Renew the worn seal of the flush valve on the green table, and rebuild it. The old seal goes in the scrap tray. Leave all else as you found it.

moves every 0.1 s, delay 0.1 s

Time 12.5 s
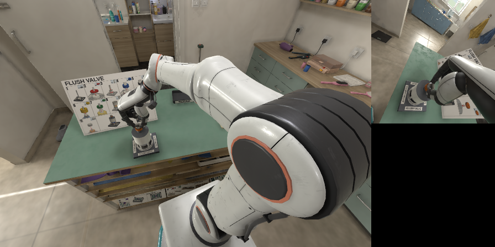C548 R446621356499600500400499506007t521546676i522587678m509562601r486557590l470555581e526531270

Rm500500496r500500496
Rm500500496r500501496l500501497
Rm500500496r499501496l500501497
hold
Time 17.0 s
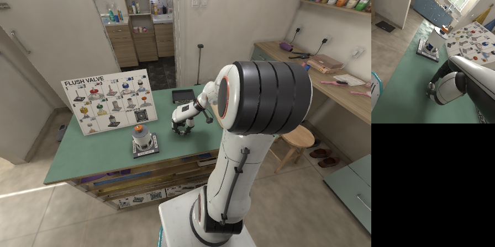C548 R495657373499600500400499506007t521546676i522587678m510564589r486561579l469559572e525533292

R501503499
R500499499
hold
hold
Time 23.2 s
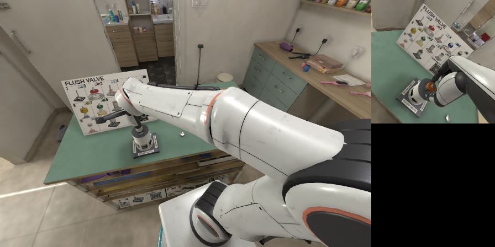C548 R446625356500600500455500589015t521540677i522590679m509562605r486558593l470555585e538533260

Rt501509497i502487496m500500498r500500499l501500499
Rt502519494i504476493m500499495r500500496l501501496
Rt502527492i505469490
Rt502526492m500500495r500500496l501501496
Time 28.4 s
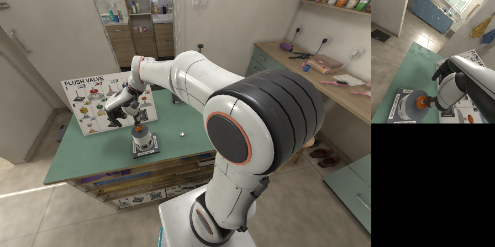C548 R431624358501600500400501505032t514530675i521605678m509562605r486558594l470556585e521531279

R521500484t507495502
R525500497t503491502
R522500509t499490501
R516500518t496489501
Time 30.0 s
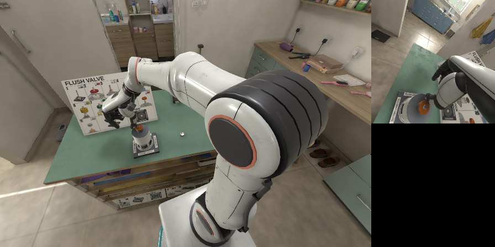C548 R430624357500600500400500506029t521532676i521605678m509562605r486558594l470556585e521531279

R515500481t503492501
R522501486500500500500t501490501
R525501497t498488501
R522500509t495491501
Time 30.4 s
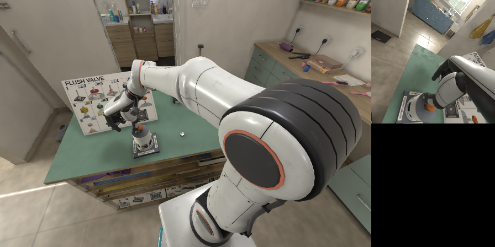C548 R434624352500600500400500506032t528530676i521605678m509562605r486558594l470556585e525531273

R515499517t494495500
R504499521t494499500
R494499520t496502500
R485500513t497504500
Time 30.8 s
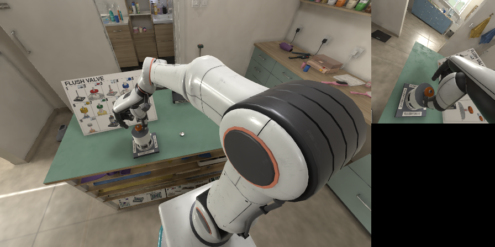C548 R440624357499600500400499506042t522520677i521605678m509562605r486558594l470556585e524531275

R479500504t499505499
R479499491t501507499
R484498481t504508499
R497499475t507507500
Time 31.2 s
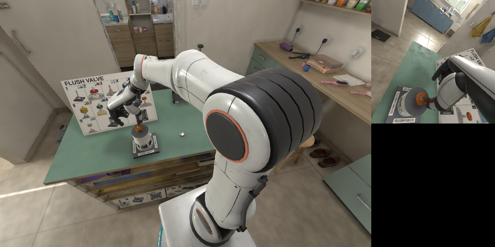C548 R432624360501600500400501505040t515522676i521605678m509562605r486558594l470556585e520531280

R510500474t511503501
R521500483t511495502
R526501495t507488502
R523501509t501486502
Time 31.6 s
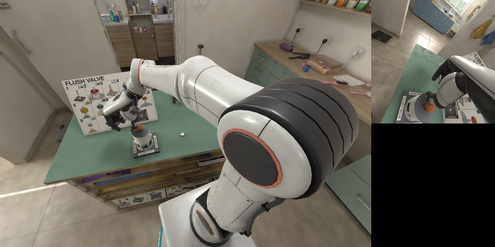C548 R434623352500600500400500505024t525538675i521605678m509562605r486558594l470556585e525531273

R516500517t497489501
R505500521t494492501
R495499522t492497500
R485500514t493502500
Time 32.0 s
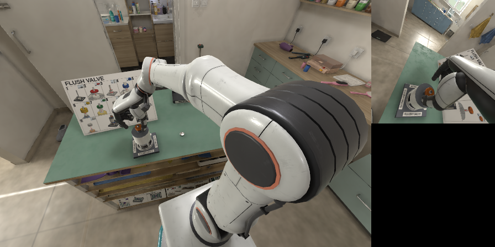C548 R440623357500600500400500506042t527520677i521605678m509562605r486558594l470556585e524531274

R479499505t495506499
R479499492t498508499
R483498481t502510499
R496499474t506509500
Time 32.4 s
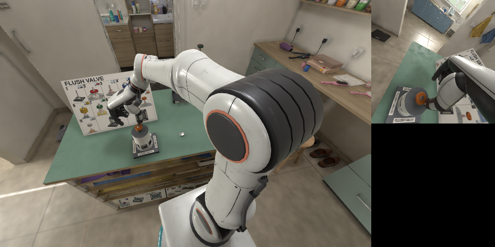C548 R433624360501600500400501505042t514520676i521605678m509562605r486558594l470556585e520531280

R510500474t511506500
R521500483t512497501
R526501495t509489502
R524501508t503486503
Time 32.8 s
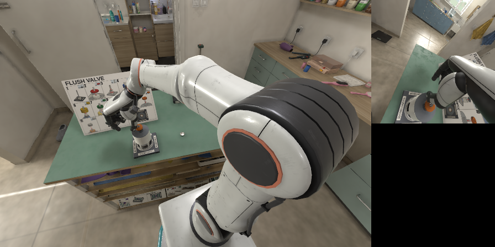C548 R434623352500600500400500505022t523540674i521605678m509562605r486558594l470556585e525531273

R517501517t497486502
R505500522t494490501
R494499522t491495500
R484500514t492501500
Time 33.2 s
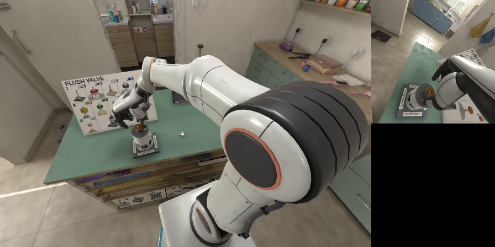C548 R440623357500600500400500506041t528521677i521605678m509562605r486558594l470556585e524531274

R480499506t494505499
R486499501t498508499
Rt502510499
Rt503507500
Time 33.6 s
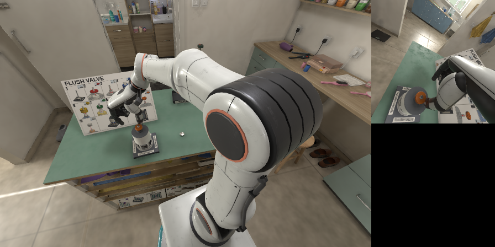C548 R434623361501600499400501506040t517521676i521605678m509562605r486558594l470556585e520531280

Rt504505500
R500499497t504504500
R494500489
R489500481t505503500
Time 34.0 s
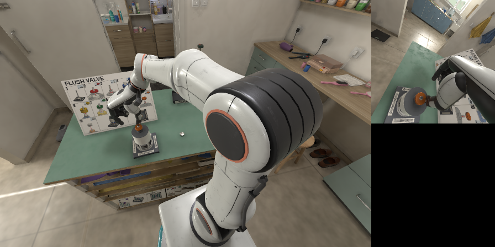C548 R433623361500600500400500506035t518527676i521605678m509562605r486558594l470556585e520531280

R497500475t508502501
R510500475t510498501
R521501484t508492502
R525501496t503489501
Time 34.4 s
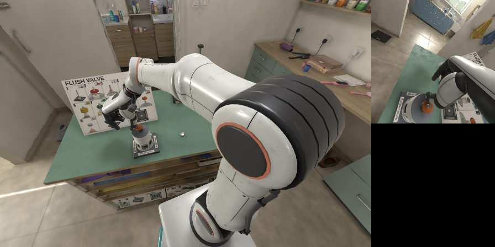C548 R432623353500600500400500505025t523537676i521605678m509562605r486558594l470556585e524531275

R522500509t498490501
R516499517t496492500
R505500521t494495500
R494500522t493499500
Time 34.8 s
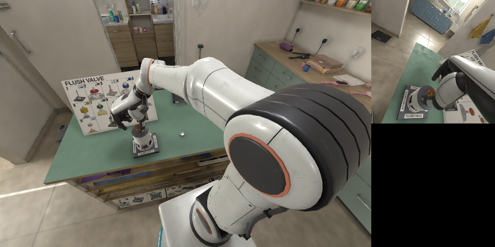C548 R440623355499600500400499506038t528524677i521605678m509562605r486558594l470556585e525531272

R484500515t494503500
R479499505t495507500
R479499492t499509499
R483499482t502511499
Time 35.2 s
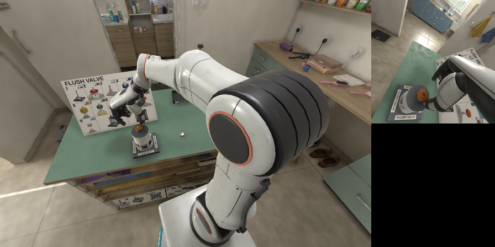C548 R435623361501600499400501506044t517518677i521605678m509562605r486558594l470556585e520531279

R495499475t507510500
R510500474t511505501
R521500483t511497502
R526501495t508490502
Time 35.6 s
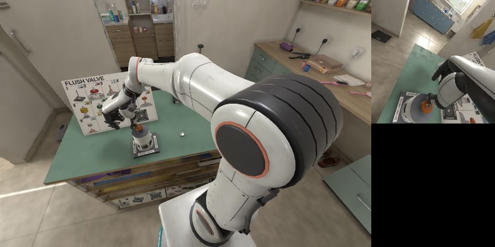C548 R432623353501600500400500505023t518539675i521605678m509562605r486558594l470556585e524531275

R524501509t502487502
R517501518t497486501
R505500522t494490500
R494500522t491495499
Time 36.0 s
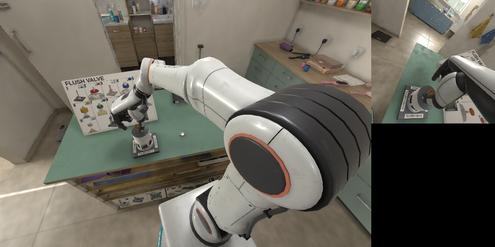C548 R440623355499600500400500506035t530526677i521605678m509562605r486558594l470556585e525531273

R484500515t492501499
R479500506t494506499
R479499492t498509500
R483499481t502510500
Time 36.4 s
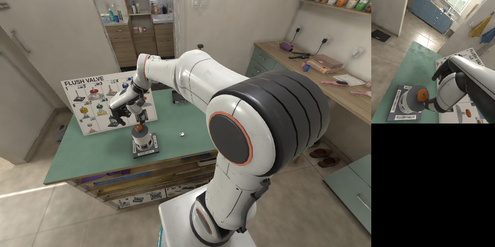C548 R435624361501600499400501506044t517517676i521605678m509562605r486558594l470556585e520531280

R494499471t507508501
R508500468t510502501
R525500476t508495501
R535500489t504495501
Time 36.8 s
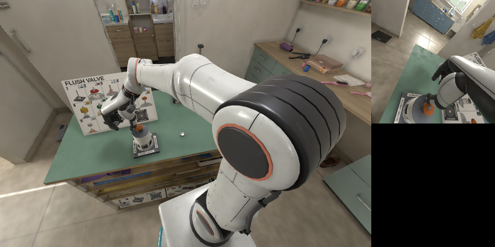C548 R432623351501600500400501505030t520532676i521605678m509562605r486558594l470556585e524531274

R534497509t500499500
R527495525t498500500
R515497521
Rt499500500
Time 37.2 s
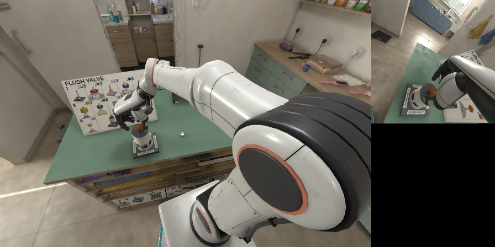C548 R444622354499600501400499506033t522528677i521605678m509562605r486558594l470556585e527531269

hold
hold
R502499500
hold
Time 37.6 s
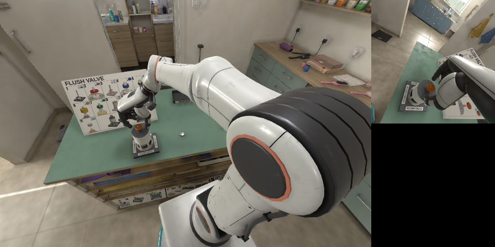C548 R445622356500600500400500506033t521528677i521605678m509562605r486558594l470556585e526531271

hold
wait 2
R500500500t500505500i500496500
R500501500
Rt500505500i500496500
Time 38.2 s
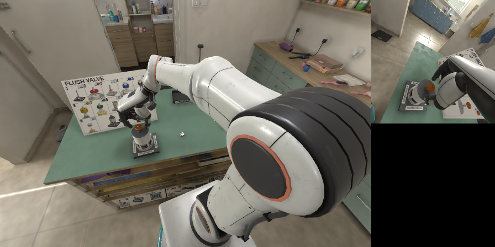C548 R446622356500600500400500506030t522531677i522603678m509562605r486558594l470556585e526531271

Rt500504500i500496500
Rt500504500i500496500
Rt500504500i500496500
Rt500504500i500496500
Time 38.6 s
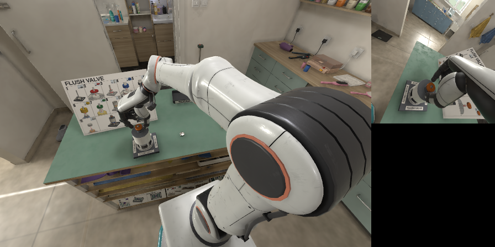C548 R445622356500600500400500506023t522536677i522599678m509562605r486558594l470556585e526531271

Rt499504500i499496500
Rt499504500i499496500
Rt500504500i500496500
Rt500504500i500495500
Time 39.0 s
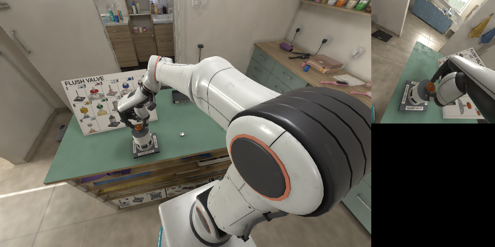C548 R445622356500600500400500506016t521541677i521595678m509562605r486558594l470556585e526531271

Rt500499500i500495500
Rt500499500i500495500
Rt500502500i500499500
R501498500t501509498i501495498m500500498r500500498l500500498
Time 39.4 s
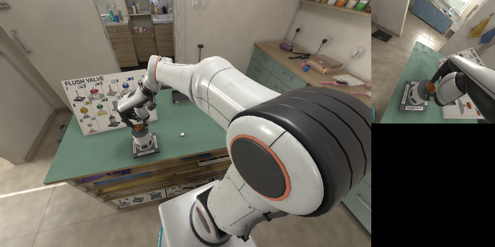C548 R445622356500600500400500506015t521540677i522591678m509562605r486558594l470556585e526531271

R501496500t501515497i501490497m500499495r499500496l500500496
R501495500t502516496i502486496l501500496
R501495499t501515496m500500495r500500496l501501496
Ri502486496m500500495r500500496l501501496
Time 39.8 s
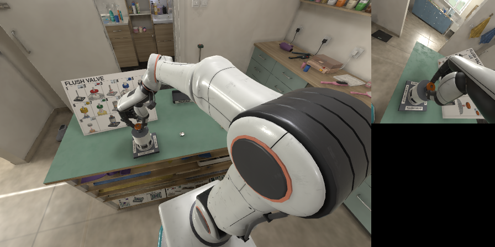C548 R446621356500600500400500506011t521543677i522590678m509561601r486557590l470556581e526531270

Rr500501496
Rt502515496m500500496r500501496l500501497
Rm500500496r500501496l500501497
R501498500
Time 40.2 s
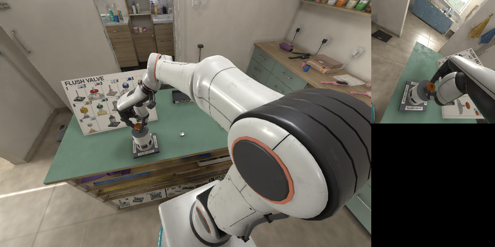C548 R446621355500600500400500506011t521544676i522590678m509562596r486558585l470557577e526531270

R501489500m500500496r500501496l500501497
R498481499
R484482496m500501497r499501497l500501498
R469491493
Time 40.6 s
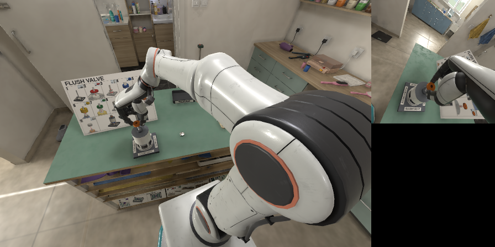C548 R444615355500600500400500506011t521544676i522590678m509562591r486559581l469559573e526531269

R459506491m500502498r499502499l500501499
R455518490
R454525489
R455527489
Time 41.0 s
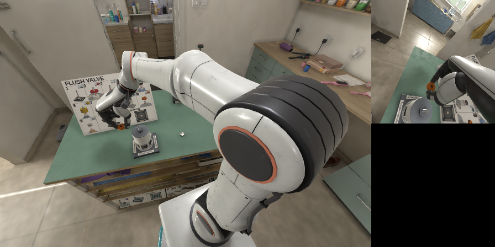C548 R426619352502600500400502506012t521544676i522590678m509564589r485560580l469560572e523531275

R456528490
R457529490
R458530490
R460531490
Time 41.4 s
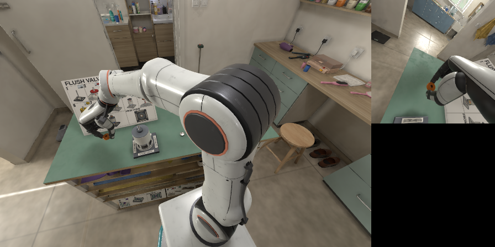C548 R407632347502600499400502506012t521544676i522590678m509564589r485561580l469560572e513532284

R461533491
R464535491
R473534494
R483531496
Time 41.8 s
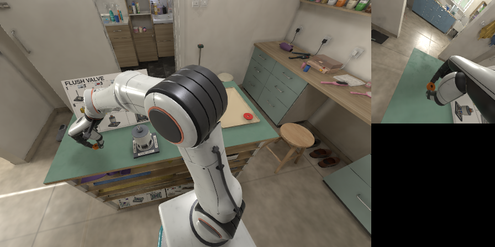C548 R390647344502600500400502506012t521544676i522590678m509564589r485561580l469560572e500537292

R493523498
R499516499
R501509500
R502505500
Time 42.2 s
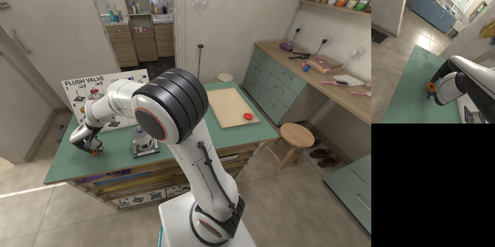C548 R387657343501600500400501506012t521544676i522590678m509564589r485561580l469560572e494540295

hold
hold
R501499499
hold
hold
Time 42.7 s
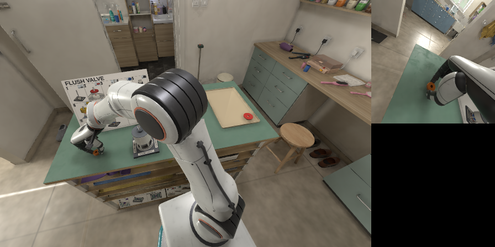C548 R387658343500600500400500506012t521544676i522590678m509564589r485561580l469560572e493540295

hold
hold
R502498500
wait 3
Rt502507498i501493498
Rt500499500i500499500
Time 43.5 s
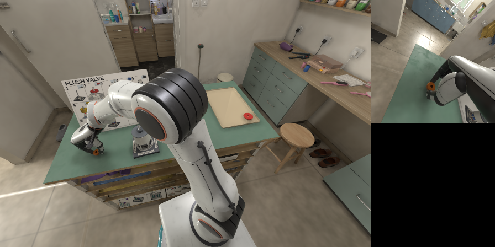C548 R387657343500600500400500506012t521544676i522590678m509564589r485561580l469560572e493540295

R501498500i500501500
R501497500t499499500i500502500
R501495499t500499500i500502500
R502492499t500498500i500502500
